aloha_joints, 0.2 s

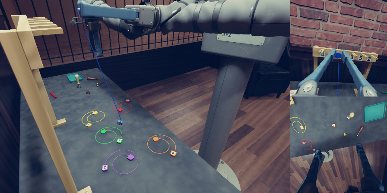R joints 80 11 76 92 50 134 49, 364 -664 240, 0 0 -100, -33 -95 0, 124. L joints 92 -3 -94 89 18 -85 120, 659 -226 469, 93 -35 11, -35 -94 -2, 19. Camera 893 152 484, -66 -56 -50, -64 76 0
[1.599, -0.047, -1.641, 1.549, 0.316, -1.481, 2.096, 0.15, 1.397, 0.193, 1.325, 1.598, 0.870, 2.346, 0.857, 1.00]

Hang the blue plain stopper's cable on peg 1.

[1.572, -0.099, -1.674, 1.387, 0.196, -1.459, 2.173, 0.11, 1.398, 0.194, 1.326, 1.597, 0.869, 2.346, 0.857, 1.00]
